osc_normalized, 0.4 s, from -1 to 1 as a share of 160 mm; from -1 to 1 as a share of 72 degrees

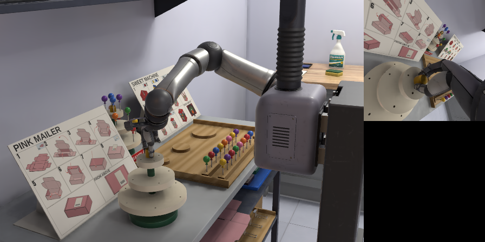R 422 89 209, 0 0 -100, 69 -73 0, 17, tips 13 24 104, 20 54 105, 5 54 105, -8 35 48. Base. Camera -163 1025 676, 43 -84 -32, -90 -44 -3

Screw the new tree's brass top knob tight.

[0.001, -0.001, 0.005, 0.000, -0.006, -0.582, 0.94, 0.000, -0.014, 0.004, 0.001, 0.008, 0.001, -0.001, 0.008, 0.003, 0.000, 0.006, -0.005, 0.000, 0.000, 0.000]
